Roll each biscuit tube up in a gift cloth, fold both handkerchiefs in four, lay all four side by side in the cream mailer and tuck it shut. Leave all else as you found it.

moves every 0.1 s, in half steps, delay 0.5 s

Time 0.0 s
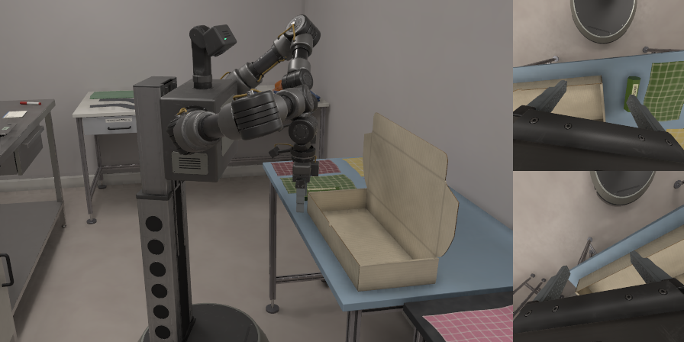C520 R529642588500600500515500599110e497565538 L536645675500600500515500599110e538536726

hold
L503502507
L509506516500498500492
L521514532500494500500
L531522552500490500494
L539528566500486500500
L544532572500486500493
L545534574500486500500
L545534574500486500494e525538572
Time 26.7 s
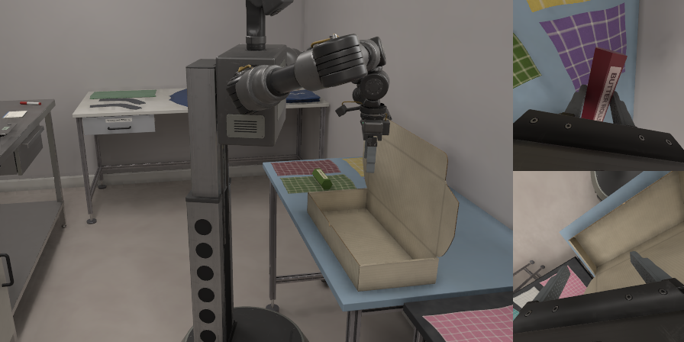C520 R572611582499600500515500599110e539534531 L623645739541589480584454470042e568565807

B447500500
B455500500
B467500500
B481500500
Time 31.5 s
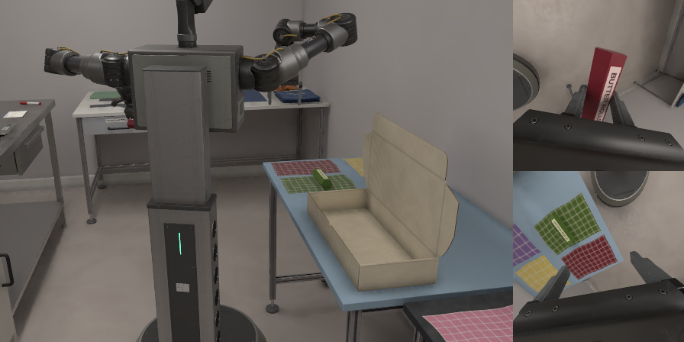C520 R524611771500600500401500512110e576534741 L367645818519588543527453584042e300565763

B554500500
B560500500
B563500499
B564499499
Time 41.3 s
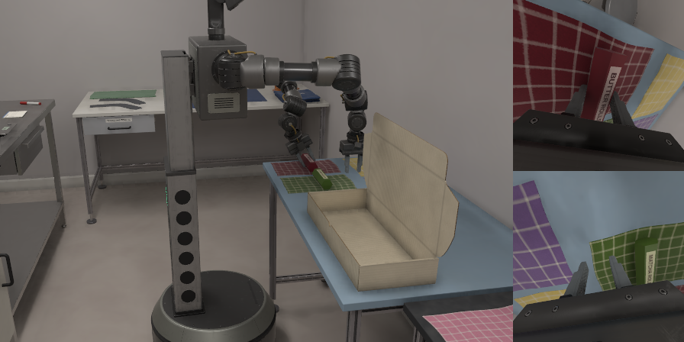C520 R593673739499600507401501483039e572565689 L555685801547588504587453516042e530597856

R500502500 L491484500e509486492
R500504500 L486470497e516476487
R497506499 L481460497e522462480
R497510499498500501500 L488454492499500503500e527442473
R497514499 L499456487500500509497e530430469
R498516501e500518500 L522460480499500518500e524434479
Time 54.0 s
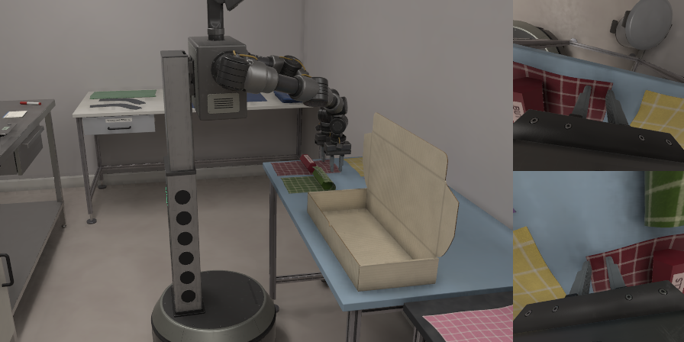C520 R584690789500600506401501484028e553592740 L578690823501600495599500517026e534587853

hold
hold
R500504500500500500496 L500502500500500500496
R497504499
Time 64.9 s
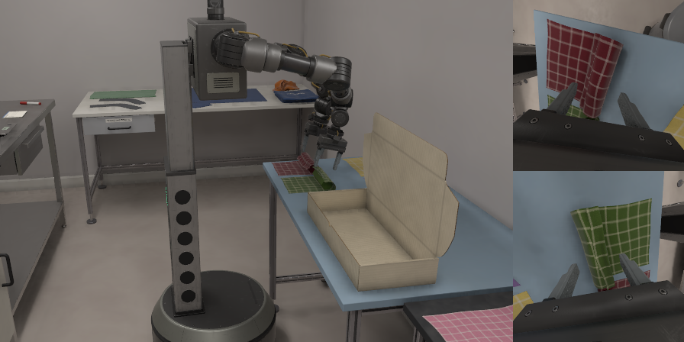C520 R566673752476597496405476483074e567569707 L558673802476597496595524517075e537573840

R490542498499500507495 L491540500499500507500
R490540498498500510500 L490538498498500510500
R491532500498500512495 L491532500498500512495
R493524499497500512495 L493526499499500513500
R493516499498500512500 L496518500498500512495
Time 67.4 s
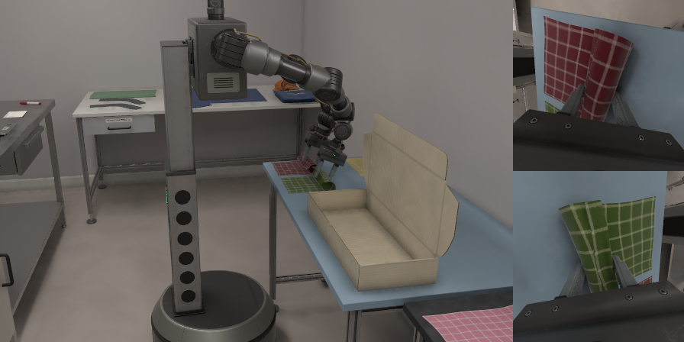C520 R563685752462593494409462484050e561580717 L555685801463593494591538516050e537583826

hold
hold
hold
hold
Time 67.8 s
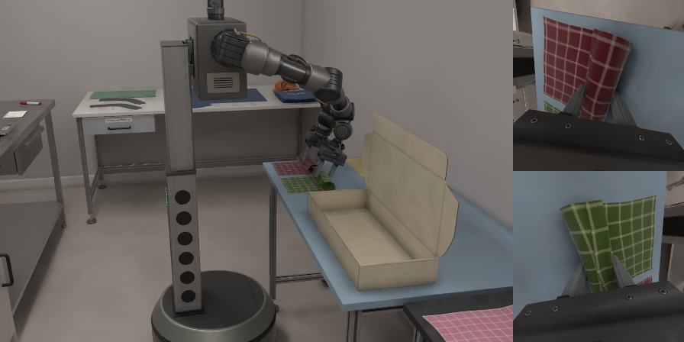C520 R563685752462592494409462484045e561580717 L555685801463593494591538516046e537583826

hold
R497498499500500491500 L497498499501500493500
R497496497503500481500 L496496500504500483500
R495496498504500474500e521480452 L494496501504500474500
R494494501505500472500 L496496500504500470500
R494494501506500469500 L496496500505500467500e489488559
R494496501507500466500 L495496498506500465500
R493500499508502464500 L493498499506500465500
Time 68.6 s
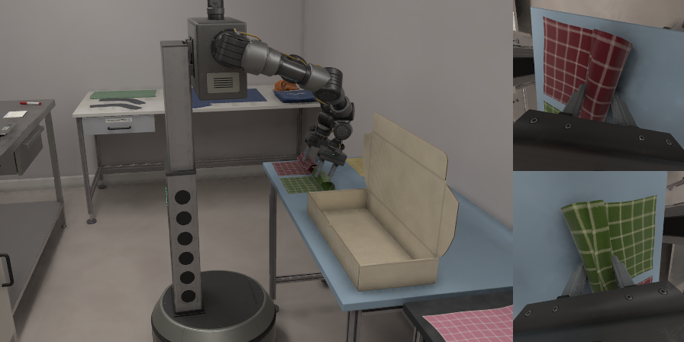C520 R563685751464593494408464484045e562580716 L555685801464593494592536516046e537583828

R493500499507500462500 L493500499506500463500
R493500499506500463500 L493500499506500463500
R493500499506500463500 L493502499506500463500
R493502499505500465500 L493504499507500466500
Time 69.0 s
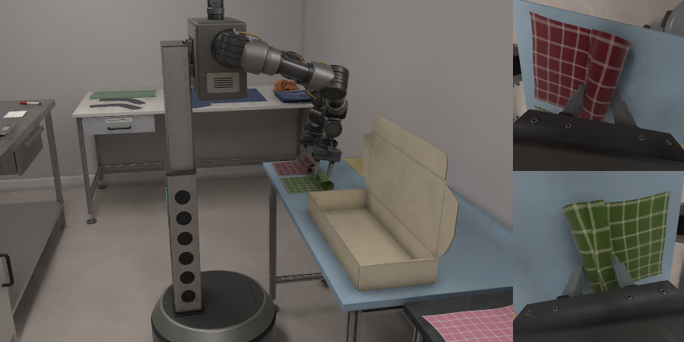C520 R562684751483599497403483483045e565577707 L554684801483599497597517517046e534580841

R495502498506500469500e492512517 L496504500506500469500
R496502500506500473500 L496502500505500472500
R498502501504500479500e490522507 L496502502503500477500e494512501
R498502501501500487500
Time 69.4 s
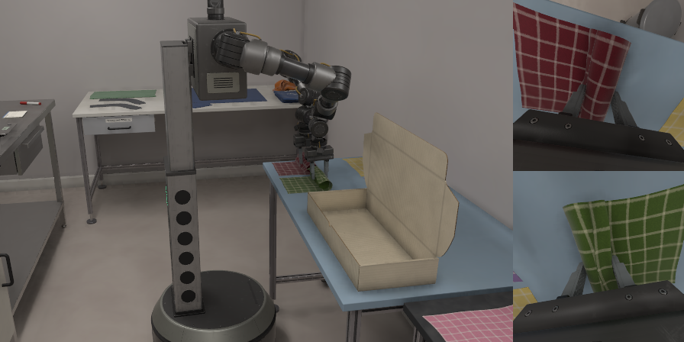C520 R561684751509600502402509483045e566577703 L553684801509600502598491517046e532581849

L500502500502500495500
hold
L500502500500500500500
hold
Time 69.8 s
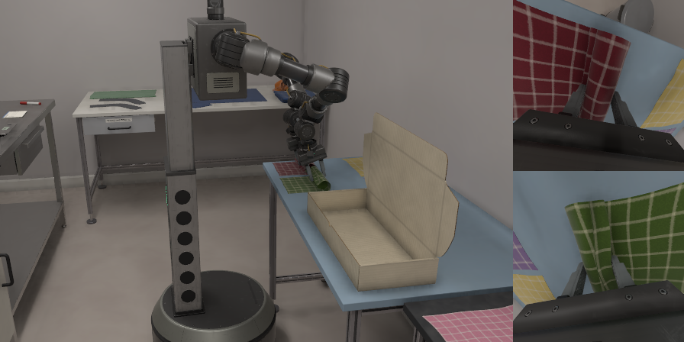C520 R560684751531595506406531484045e565579705 L551684800531595505593468517046e530584851

hold
R500500500
hold
R500500500500500500515 L500500500500500500514
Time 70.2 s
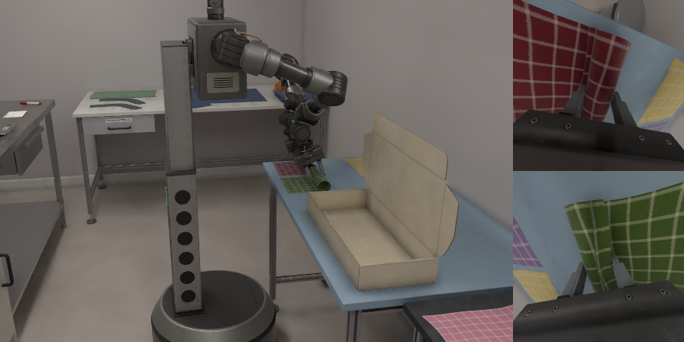C520 R560684751536593506408537484045e564582705 L551684800537593506591462516046e529585850

hold
hold
hold
hold
hold
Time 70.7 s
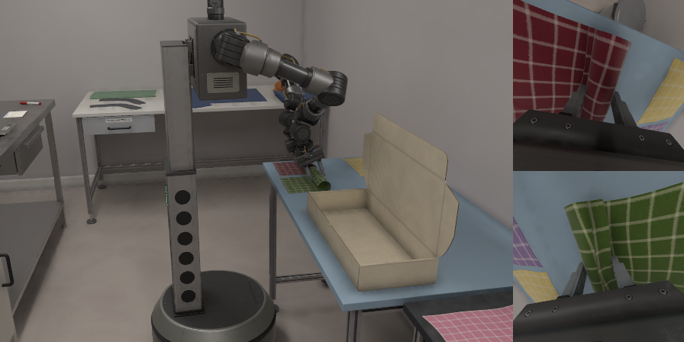C520 R560684751536593506408537484045e564582705 L551684801537593506591463517046e529585850

hold
hold
hold
R497500497499500507510 L497500499500500509509
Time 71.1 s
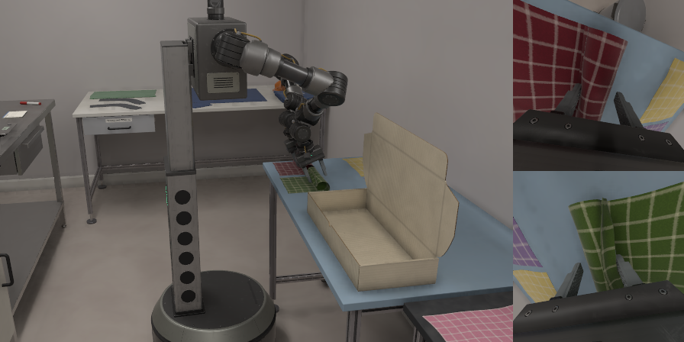C520 R560684751536593506408537484060e564582705 L551684801537593506591463517060e529585850

R492500497498500516519 L493500499496500517518
R492498497496500526500 L492498497495500524500
R493500499496500530500 L491498500496500530500
R497498499495500533500 L496498500495500533500
R497498499494500535500 L498498501494500535500
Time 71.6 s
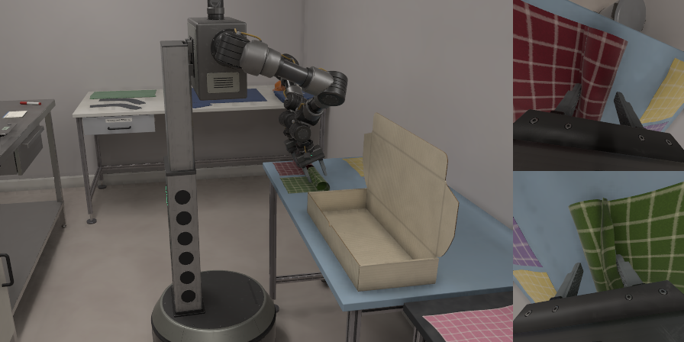C520 R559685751535594506408535484060e564582705 L551685801535593506592465516060e529585850

R500498500494500535500 L500498500494500537500
R500498500493500538500 L500498500493500538500
R503498501493500538500 L502500499493500538500
R501500502494500537497 L502500499494500535497e516494461
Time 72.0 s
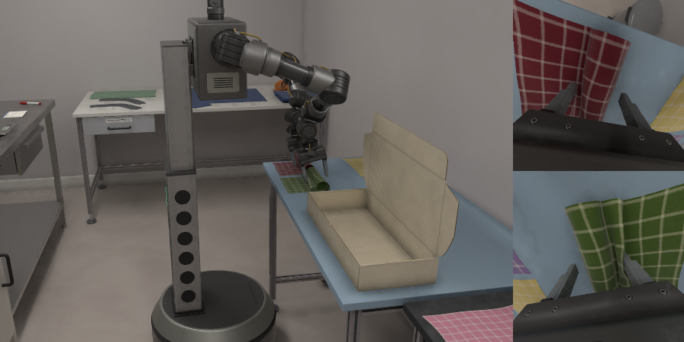C520 R558684751516599503403516483079e565579702 L549684800516599503597484517078e531582850

R498502501495500535500 L500502500495500535500
R498504501496500532500 L498502501495500533497
R497504499496500526497 L497504499494500527500
R498504501496500521500 L497504499496500521497
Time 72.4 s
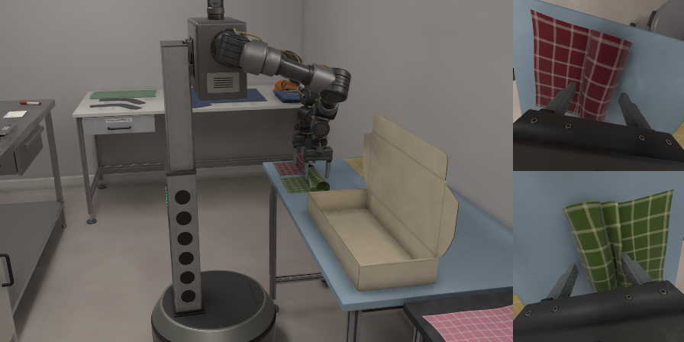C520 R558684751490599498402490483079e566578703 L549684800490599498598510517078e533581846

R497502499497500512497 L497504499
L499502498500500504497
R499500498500500500497 L498500501
R500500500
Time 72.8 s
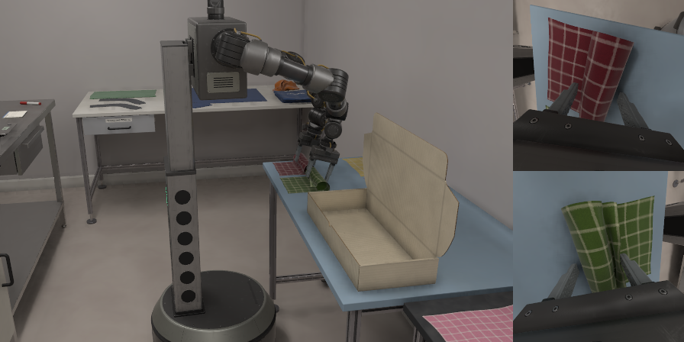C520 R558685751468595496407468484074e564580709 L549685800468595494593532516072e535581836

R500500500500500500497
hold
hold
R500500500 L500500500500500500497
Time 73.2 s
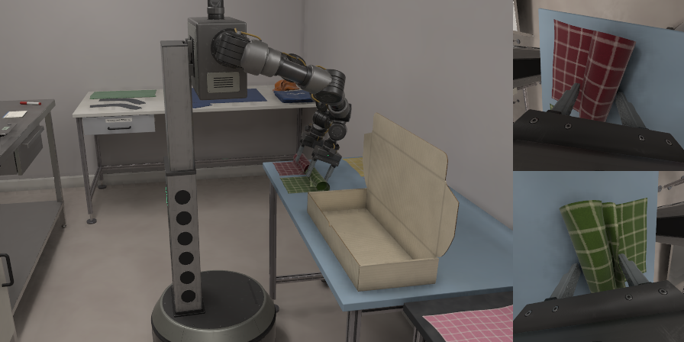C520 R558685751463593494409462484067e563581712 L549685800463593494591538516066e536582832

L500500500500500500497
hold
hold
hold
hold
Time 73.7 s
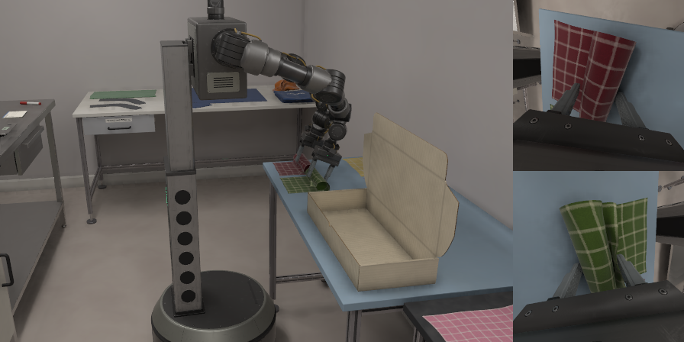C520 R558685751463593494409462484065e563581712 L549685800463593494591538516066e536582832

R496498500500500500510
R490496498500500500518
R490496498
R492496497
hold
R497498499
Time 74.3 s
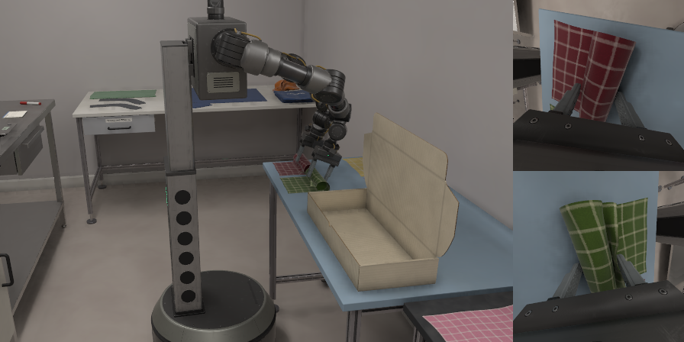C520 R557685751463593494409462484065e563581712 L549685800463593494591538516063e536582832

hold
hold
R504502500500500500497
R507504501 L500500500500500500497
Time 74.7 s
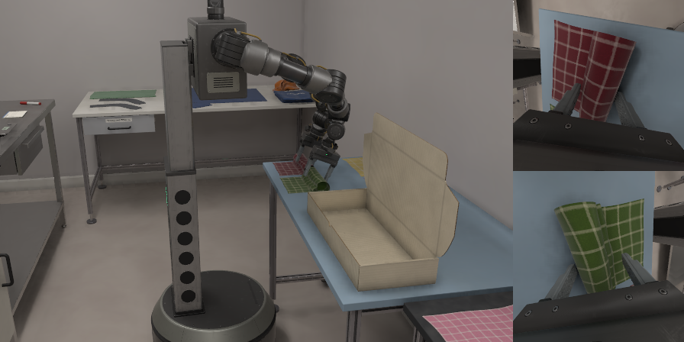C520 R556684750463593494409462484083e563581710 L549685800463593494591538516063e536582832

R510504502
R510504502500500500497
R507502501
R503500501500500500497
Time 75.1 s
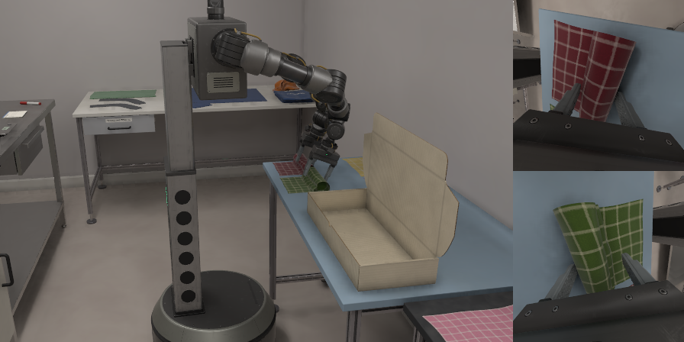C520 R556684750463593494409462484083e563581710 L549685800463593494591538516063e536582832

R500500500
R500500500500500500497 L499498498500500500497
hold
R498500501500500500497 L500500500500500500497
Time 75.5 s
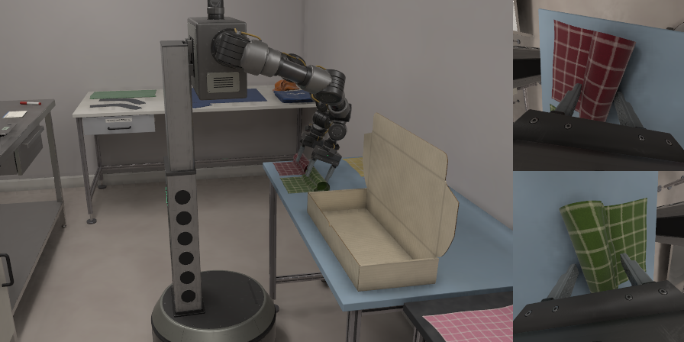C520 R558685751463593494409462484077e563581712 L549685800463593494591538516060e536582832

hold
R500500500500500500497 L498500501500500500497
hold
R500498500500500500497 L500500500500500500497
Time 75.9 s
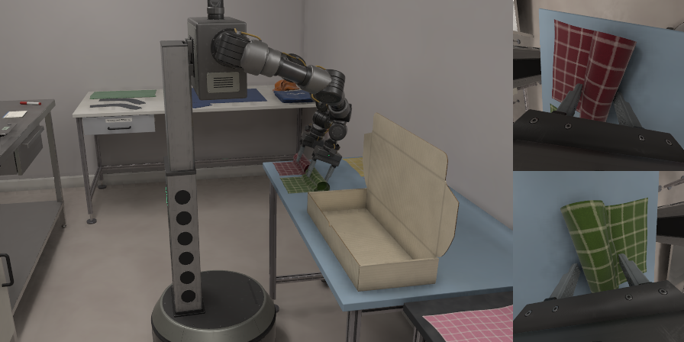C520 R558685751462593494409462484071e562581712 L549685800463593494591538516057e536582832

hold
R500500500500500500497 L500500500500500500497
hold
R500500500500500500497 L500498500500500500497
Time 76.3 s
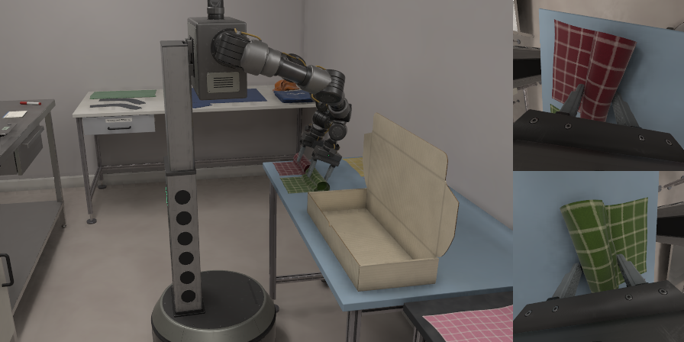C520 R558685751462593494409462484065e562581712 L549685800463593494591538516051e536583832

hold
R500500500500500500497
hold
R497500499500500500497
